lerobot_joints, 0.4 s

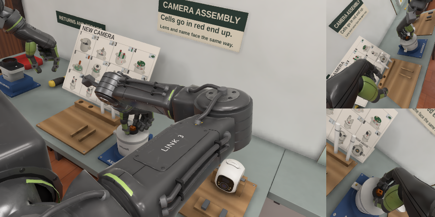R joints 93 -1 -102 98 52 -75 96, 436 137 106, 1 5 -100, 98 21 2, 27, tips 14 23 124, 21 65 126, 4 66 125, -12 59 122, -28 61 109. L joints 130 110 -102 126 97 -82 -3, 311 406 237, 0 1 -100, -92 39 0, 15, tips 15 -26 124, 15 -68 126, 6 -43 74, -10 -40 66, -21 -39 60. Torso joints 460. Base. Camera 27 -361 608, 61 56 -55, 71 -70 7
{"right_j1.pos": 93.0, "right_j2.pos": -0.7, "right_j3.pos": -102.5, "right_j4.pos": 97.8, "right_j5.pos": 52.0, "right_j6.pos": -75.1, "right_j7.pos": 96.3, "right_grip.pos": 28, "right_thumb_x.pos": 14.3, "right_thumb_y.pos": 23.2, "right_thumb_z.pos": 124.0, "right_index_x.pos": 20.5, "right_index_y.pos": 65.3, "right_index_z.pos": 125.6, "right_middle_x.pos": 3.7, "right_middle_y.pos": 65.6, "right_middle_z.pos": 124.9, "right_ring_x.pos": -12.4, "right_ring_y.pos": 58.9, "right_ring_z.pos": 121.8, "right_little_x.pos": -27.8, "right_little_y.pos": 61.3, "right_little_z.pos": 109.2, "left_j1.pos": 130.3, "left_j2.pos": 109.9, "left_j3.pos": -101.8, "left_j4.pos": 126.5, "left_j5.pos": 97.2, "left_j6.pos": -82.2, "left_j7.pos": -3.1, "left_grip.pos": 16, "left_thumb_x.pos": 14.7, "left_thumb_y.pos": -25.6, "left_thumb_z.pos": 124.4, "left_index_x.pos": 15.0, "left_index_y.pos": -68.0, "left_index_z.pos": 125.5, "left_middle_x.pos": 5.9, "left_middle_y.pos": -43.4, "left_middle_z.pos": 74.3, "left_ring_x.pos": -9.9, "left_ring_y.pos": -40.0, "left_ring_z.pos": 66.0, "left_little_x.pos": -21.3, "left_little_y.pos": -38.8, "left_little_z.pos": 59.6, "t1.pos": 460.1, "forward.pos": 0.0, "left.pos": 0.0, "turn_left.pos": 0.0}

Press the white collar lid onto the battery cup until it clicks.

{"right_j1.pos": 92.9, "right_j2.pos": -0.6, "right_j3.pos": -102.3, "right_j4.pos": 97.8, "right_j5.pos": 52.0, "right_j6.pos": -75.3, "right_j7.pos": 96.1, "right_grip.pos": 12, "right_thumb_x.pos": 16.7, "right_thumb_y.pos": 45.8, "right_thumb_z.pos": 118.1, "right_index_x.pos": 20.4, "right_index_y.pos": 52.8, "right_index_z.pos": 121.8, "right_middle_x.pos": 4.1, "right_middle_y.pos": 59.4, "right_middle_z.pos": 122.9, "right_ring_x.pos": -12.4, "right_ring_y.pos": 59.3, "right_ring_z.pos": 121.8, "right_little_x.pos": -27.8, "right_little_y.pos": 61.2, "right_little_z.pos": 109.2, "left_j1.pos": 130.4, "left_j2.pos": 109.8, "left_j3.pos": -101.7, "left_j4.pos": 126.5, "left_j5.pos": 97.3, "left_j6.pos": -82.3, "left_j7.pos": -3.1, "left_grip.pos": 16, "left_thumb_x.pos": 14.6, "left_thumb_y.pos": -25.7, "left_thumb_z.pos": 124.4, "left_index_x.pos": 14.8, "left_index_y.pos": -67.9, "left_index_z.pos": 125.5, "left_middle_x.pos": 5.7, "left_middle_y.pos": -43.5, "left_middle_z.pos": 74.5, "left_ring_x.pos": -10.0, "left_ring_y.pos": -39.9, "left_ring_z.pos": 65.9, "left_little_x.pos": -21.0, "left_little_y.pos": -38.8, "left_little_z.pos": 59.6, "t1.pos": 459.6, "forward.pos": 0.2, "left.pos": 0.2, "turn_left.pos": 0.0}
